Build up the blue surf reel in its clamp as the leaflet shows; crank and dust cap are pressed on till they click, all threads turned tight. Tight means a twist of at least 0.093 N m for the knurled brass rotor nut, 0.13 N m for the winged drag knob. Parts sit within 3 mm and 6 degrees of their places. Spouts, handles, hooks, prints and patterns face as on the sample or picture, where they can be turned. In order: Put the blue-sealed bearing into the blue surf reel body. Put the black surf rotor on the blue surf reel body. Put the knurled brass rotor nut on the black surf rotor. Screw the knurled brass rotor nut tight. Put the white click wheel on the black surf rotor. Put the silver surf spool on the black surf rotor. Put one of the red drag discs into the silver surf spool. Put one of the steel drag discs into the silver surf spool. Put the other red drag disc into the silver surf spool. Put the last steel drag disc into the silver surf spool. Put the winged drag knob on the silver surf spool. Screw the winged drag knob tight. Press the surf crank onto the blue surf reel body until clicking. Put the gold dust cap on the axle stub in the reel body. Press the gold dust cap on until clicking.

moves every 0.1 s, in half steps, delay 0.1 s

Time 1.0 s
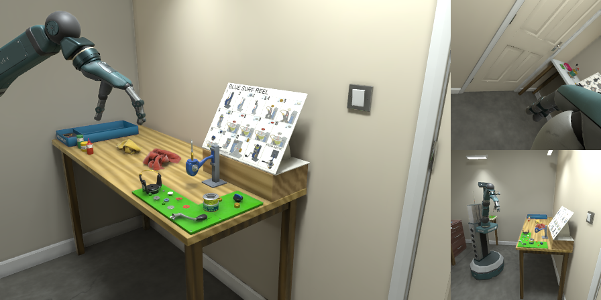C517 R438549462500600500597500476096t515488623i521606624m504606625e336544483

hold
R500498500
R500492500e500494500
R500486500e498484500
R500480500e498476500
R500474500e500472500
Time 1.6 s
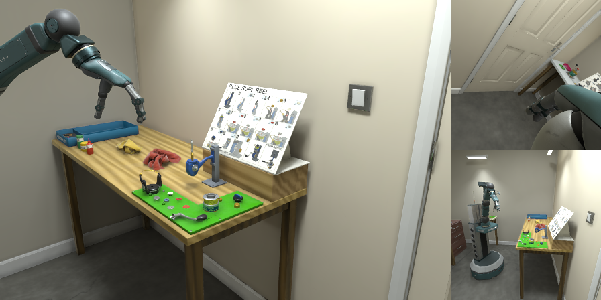C517 R438547462500600500597500476096t515488623i521606624m504606625e336543483

R500466500e500464500
R500458500e500460500
R500452500e504460500
R500450500e510466498
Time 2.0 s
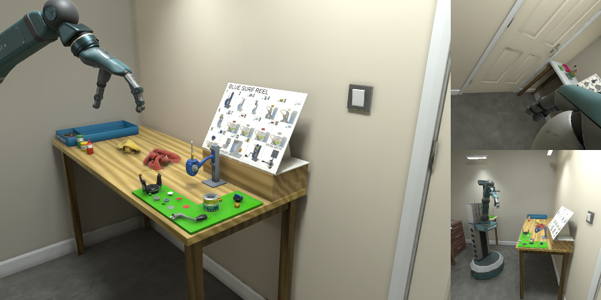C517 R438540462500600500597500476096t515488623i521606624m504606625e336536483

R500450500e514468498
R500454500e506464498
R500458500e500458500
R500458500e502458500
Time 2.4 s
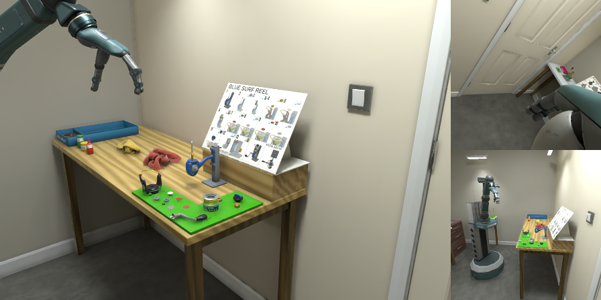C517 R438530462500600500597500476096t515488623i521606624m504606625e338528482

R500460500e498456500
R500460500e498458500
R500460500e498458500
R500458500e502460500
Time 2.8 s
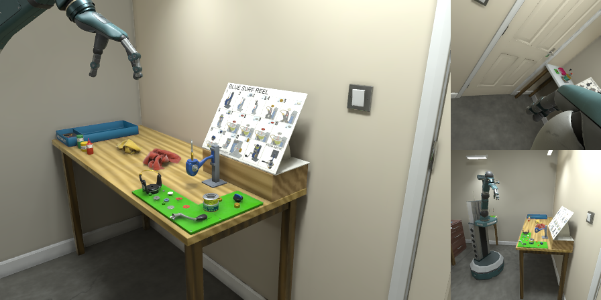C517 R438521462500600500597500476096t515488623i521606624m504606625e338519482

R500458500e500458500
R500456500e502460500
R500458500e500458500
R502460500e498458500
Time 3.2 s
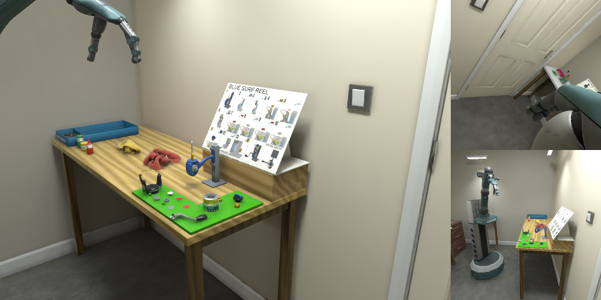C517 R438512462500600500597500476096t515488623i521606624m504606625e338511482

R500456500e502458500
R500456500e500458500
R500460500e498454500
R500460500e496454500
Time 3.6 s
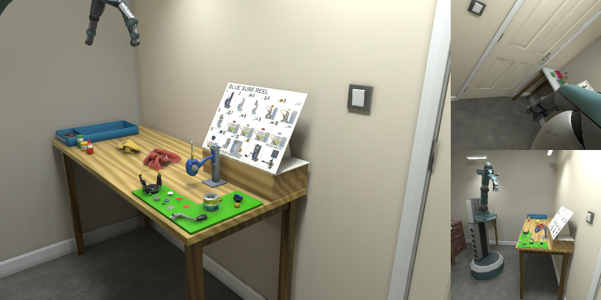C517 R438503462500600500597500476096t515488623i521606624m504606625e338502482

R500456500e500458500
R500456500e500458500
R500456500e502460500
R500458500e500460500
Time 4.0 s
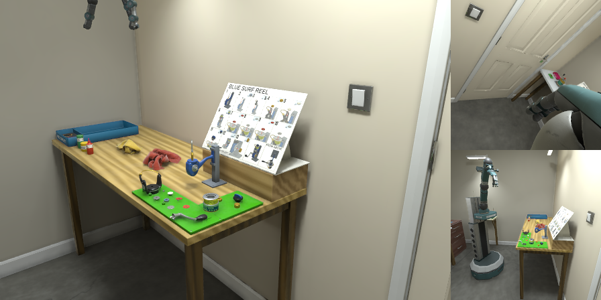C517 R438494462500600500597500476096t515488623i521606624m504606625e338492482

R500460500e498456500
R500458500e498456500
R500456500e502460500
R500460500e500458500
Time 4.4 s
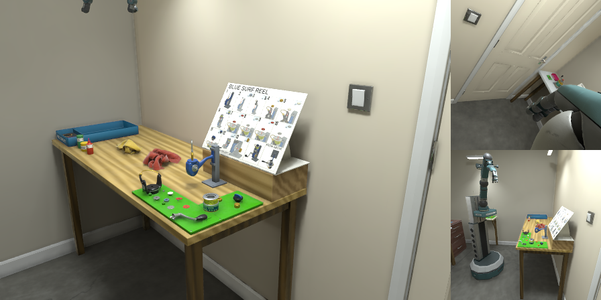C517 R438485462500600500597500476096t515488623i521606624m504606625e338483482

R500460500e498458500
R500458500e500458500
R500458500e498456500
R500458500e498456500
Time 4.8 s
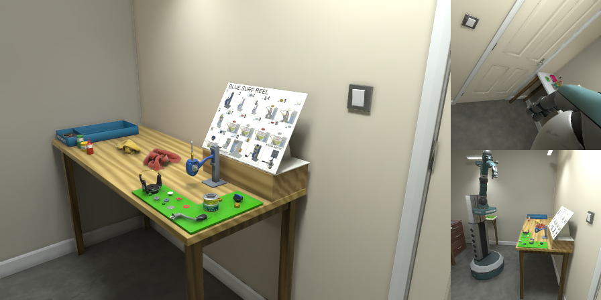C517 R438476462500600500597500476096t515488623i521606624m504606625e338475482

R500458500e500458500
R500456500e502460500
R500460500e498456500
R500460500e498456500
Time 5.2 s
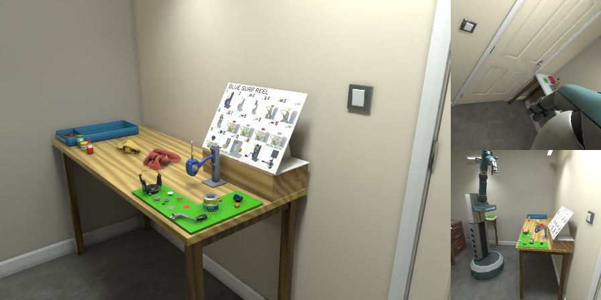C517 R438467462500600500597500476096t515488623i521606624m504606625e338466482

R500458500e500458500
R500458500e498456500
R500466500e488448502
R500472500e484450504
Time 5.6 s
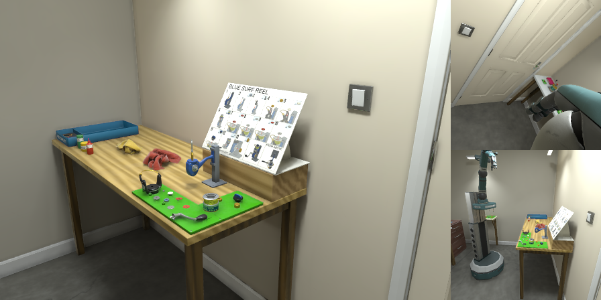C517 R438458462500600500597500476096t515488623i521606624m504606625e337456482

R498480500e492468502
R500488500e498486500
hold
R500496500
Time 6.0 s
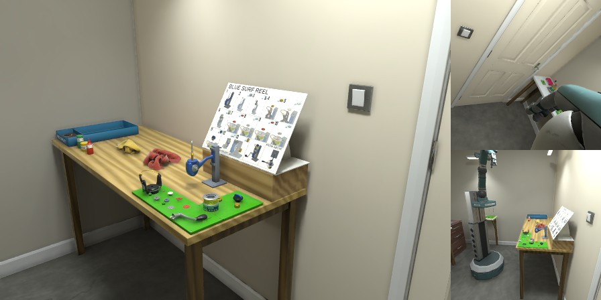C517 R438454462500600500597500476096t515488623i521606624m504606625e335449483

hold
hold
hold
hold
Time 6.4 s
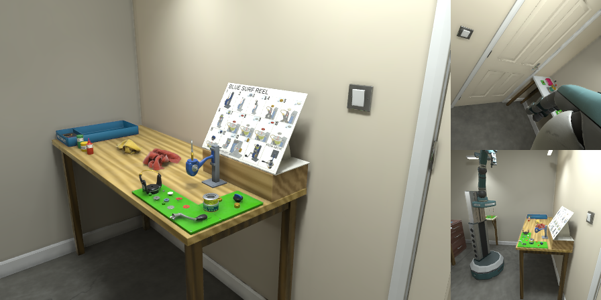C517 R438454462500600500597500476096t515488623i521606624m504606625e336449483

R502502504
R504508516500496502500
R508518534500494502500
R513530554500490504500
R513542574500486504500
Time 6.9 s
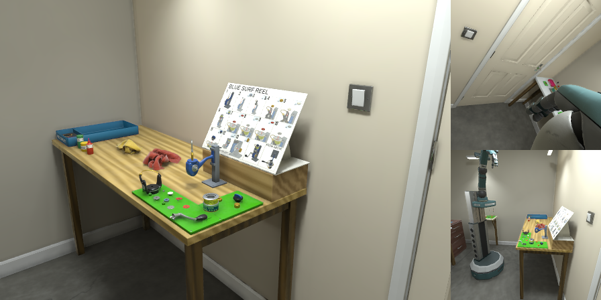C517 R439456465499600500598501479096t515488623i521606624m504606625e335448484

R511554592502484506500
R507566610502480506500
R498576626500478508500
R486586640500474508500
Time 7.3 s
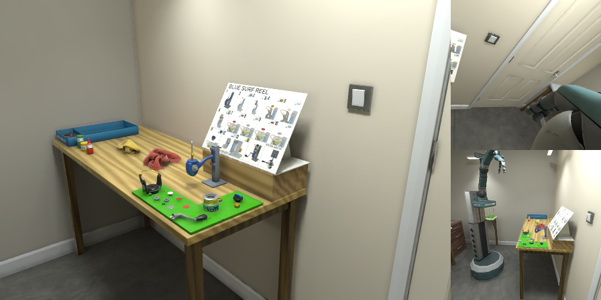C517 R441467483495600501599505490096t515488623i521606624m504606625e332445490

R470594650500474510500
R450604655500472510500
R430610655500470510500
R410614651498470510500
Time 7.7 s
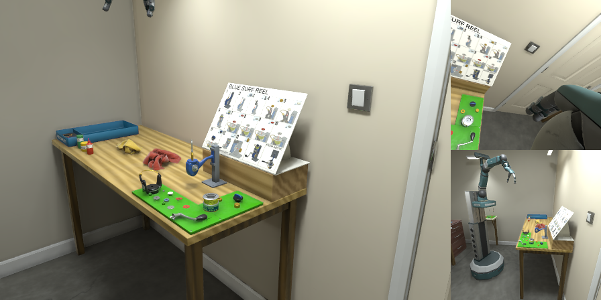C517 R435487513488599499599512510096t515488623i521606624m504606625e325441499

R392616641498470510500
R376616629498470512500
R363612612496470512500
R355606592496470510500
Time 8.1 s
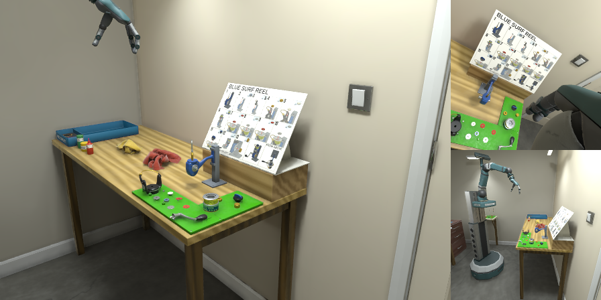C517 R413512542481598493593520532096t515488623i521606624m504606625e315437505

R353598572496472508500
R357590554496474508500
R364580538496478508500
R378568523496480508500
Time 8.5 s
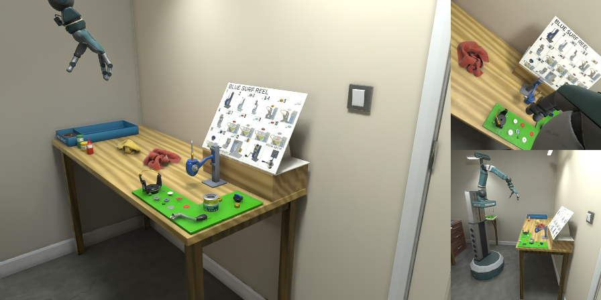C517 R383533556478596486583526550096t515488623i521606624m504606625e305435506

R394556513496484506500
R412544507498486504500
R432534503498490504500
R454522501498492504500
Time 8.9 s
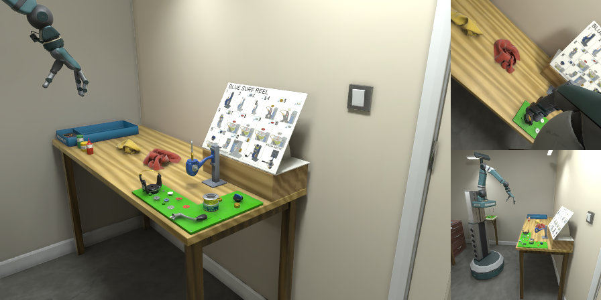C517 R360546558476595481574531559096t515488623i521606624m504606625e299433505

R476512500
R490504502
hold
hold
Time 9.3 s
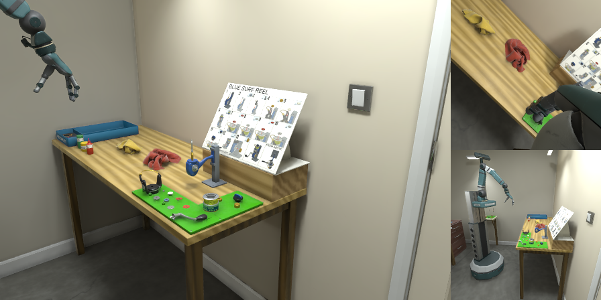C517 R354549558475595479572533562096t515488623i521606624m504606625e297433505

hold
B500500498
B500500489
B500500475
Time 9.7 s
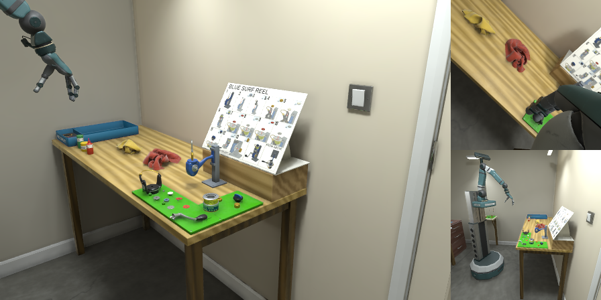C517 R354549558475595479572533561096t515488623i521606624m504606625e297433505

R502500498 B500500460
B500500449
B500500438
B500500431
